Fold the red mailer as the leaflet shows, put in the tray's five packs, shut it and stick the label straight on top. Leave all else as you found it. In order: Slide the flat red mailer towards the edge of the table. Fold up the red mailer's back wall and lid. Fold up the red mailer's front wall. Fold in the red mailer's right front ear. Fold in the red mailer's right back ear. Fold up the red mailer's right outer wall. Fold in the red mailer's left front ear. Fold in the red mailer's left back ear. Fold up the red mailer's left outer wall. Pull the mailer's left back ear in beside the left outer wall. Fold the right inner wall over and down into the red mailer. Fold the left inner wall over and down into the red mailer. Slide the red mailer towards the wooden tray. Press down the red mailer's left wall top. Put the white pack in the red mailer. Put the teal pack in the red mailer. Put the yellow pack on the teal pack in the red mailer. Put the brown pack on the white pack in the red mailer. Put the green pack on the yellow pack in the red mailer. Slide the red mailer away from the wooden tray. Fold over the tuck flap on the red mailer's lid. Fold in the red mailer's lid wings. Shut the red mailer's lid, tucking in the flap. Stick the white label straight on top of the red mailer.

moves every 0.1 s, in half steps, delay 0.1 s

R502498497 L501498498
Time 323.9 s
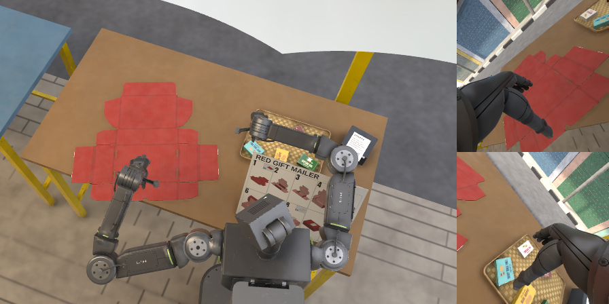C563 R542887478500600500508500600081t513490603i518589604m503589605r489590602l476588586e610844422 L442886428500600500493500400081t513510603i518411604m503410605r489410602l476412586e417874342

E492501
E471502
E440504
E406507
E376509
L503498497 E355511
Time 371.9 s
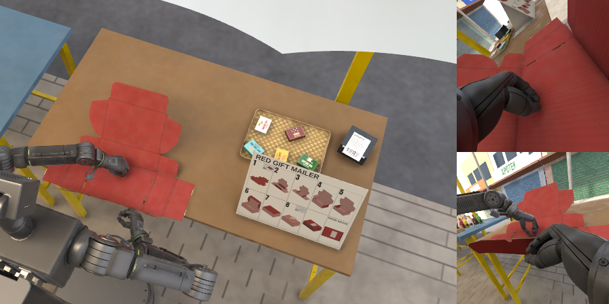C563 R418920399423552538531479593002t512532605i518546605m503547605r489547602l477549592e493860326 L411931448500600501400500491002t513468604i518453605m503453605r490453602l477451591e315876435

R542500485518498458500
R537506484518498458500 Li500497501
R533510485518498458500 Lt508509502
R532514488516498459500
R532514488516498459500
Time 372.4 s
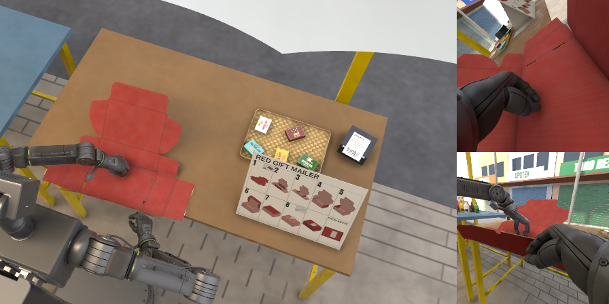C563 R428921396441567545520458589002t512532605i518546605m503547605r489547602l477549592e495854323 L411931448500600501400500491002t513468604i517453605m503453605r490453602l477451591e315876435

R530514488516498459500
R529514486516498459500
R530514488518498458500
R530516488518498458500
R530516488518496458500
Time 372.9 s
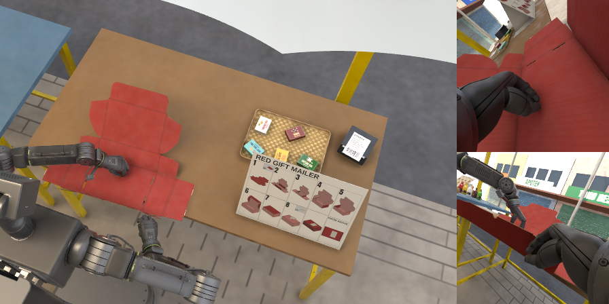C563 R436924394463576553503444583002t512532605i518546605m503547605r489547602l477549592e495853321 L411931448500600501400500491002t513468604i517453605m503453605r490453602l477451591e315876435

R528516489516496459500
R531512494515496461500
R536502526509496473500
R541488564504492484500
R539480595497482495500e512488532
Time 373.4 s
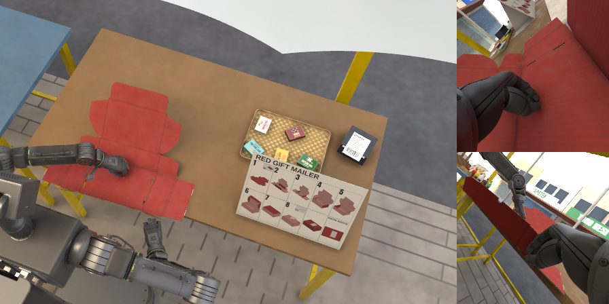C563 R444927393484577562483436575002t512532605i518546605m503547605r489547602l477549592e495852320 L411931448500600501400500491002t513468604i517453605m503453605r490453602l477451591e315876435

R530476606493470498500e513490542 Lt508508502
R511480592491462498500 Li501497502
R496486571493458496500 Lt507508502
R485490553493456496500m500501501
R481492546495456495500
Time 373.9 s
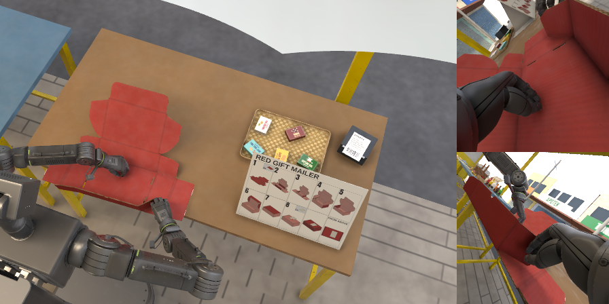C563 R448923412473580554466439572002t512532605i518546605m503546605r489547602l477549592e497851328 L411931448500600501400500491003t514469605i518455606m503453605r490453602l477451591e315876435

R476492541495456497500m500502501 Lt505506501
R467492533495456497500 Lt504506501i500495500
R461492527495456495500
R458494521495454495500 Lt503505501
R455496518495454495500 Lt503505501
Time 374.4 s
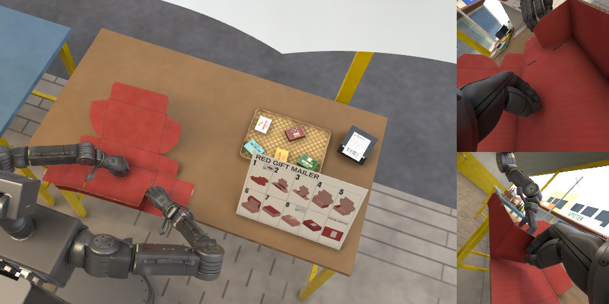C563 R442922420460582541442443558002t512532604i518546605m503547605r489547602l477549592e499849342 L411931448500600500400500491003t514469604i518454605m503453605r490453602l477451591e315876435

R451498511495456495500i500502501m500499500 Lm500501500
R440502499497464495500 Lt503504501
R431506487499474496500
R443506486499486498500 Lt502503501
Li501497501
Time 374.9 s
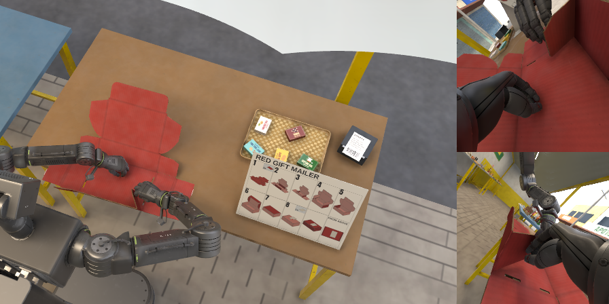C563 R431922422453584526426446540002t512532604i517546605m503547606r489547602l477549592e497847357 L411931448500600500400500491003t514469604i517453605m503454605r490453602l477451591e315876435

hold
hold
Lt501502501
R504498501i501502500
R537496509496508499500 Lm500499500
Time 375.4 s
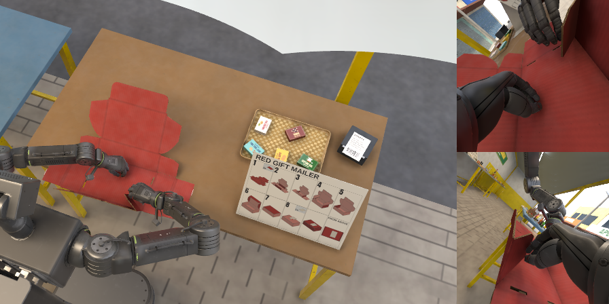C563 R427922420453585524425447539002t512532604i517546605m503546606r489547602l477549592e496848359 L410931448500600500400500491003t514469604i518453605m503454605r490453602l477451591e315876435

R572492514490516501500 Lt500502501
R583494508485520506500
R573498494482518509500i500499500e510476481 Li500498501
R562500484480516511500 Lt500502501
R560498484480514511500i499499500
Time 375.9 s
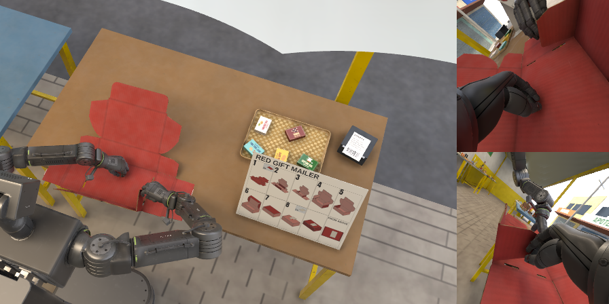C563 R440922421452585522431448551003t512532604i518548605m503546606r489547602l477549592e498844355 L410931448500600500400500491003t514468604i518453605m503453605r490453602l477451591e315876435

R565494489480516509500e507490478 Lt500501501i500498501
R571490494482516509500e506494476
R577490501483518506500
R577488511487516505500 Lt499502501i501499501
R575488543492514500500e499500511
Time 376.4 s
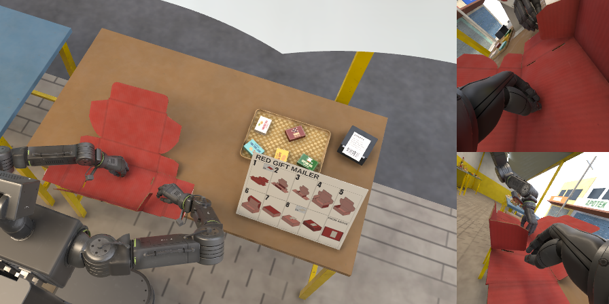C563 R455920419449584516442452566002t512532604i517547605m503546606r489547602l477549592e500841350 L410931448500600500400500491002t513468605i517453606m503453605r490453602l477451591e315876435

R574488578495510495500
R570492604496508491500 Li500498500
R567502615495506487500
R555526616492506484500
R543550617489506480500
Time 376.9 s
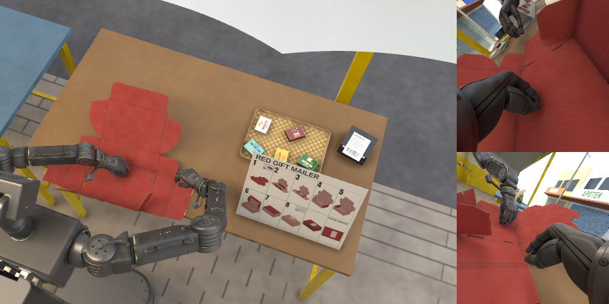C563 R471919437453587515444458572002t512532604i517547605m503546606r489547602l477549592e497842360 L410931448500600500400500491002t513468605i518453606m503453605r490453602l477451591e315876435

R532566616487508474500 Lt500502500i500499500
R518568611487508474500
R476546589488502485500
R433520561490496501500 Lt499502500
R427490515495498503500 Li499500500
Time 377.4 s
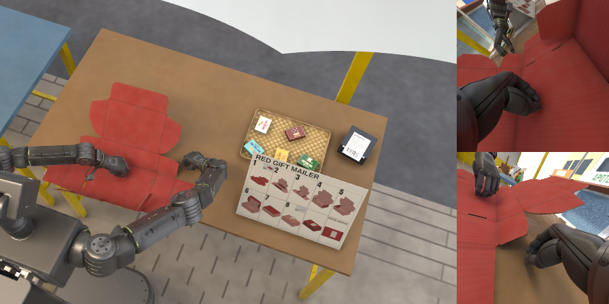C563 R475931459465593507442472577002t512532604i517547605m503546606r489547602l477549592e481854384 L410931448500600500400500491003t513468605i518453605m503453605r490453602l477451591e315876435

R447472472501506498500
R468460442507514488500
R469456429512520482500
R453456432513524478500 Lt500501500i501500500
R435456440513526478500
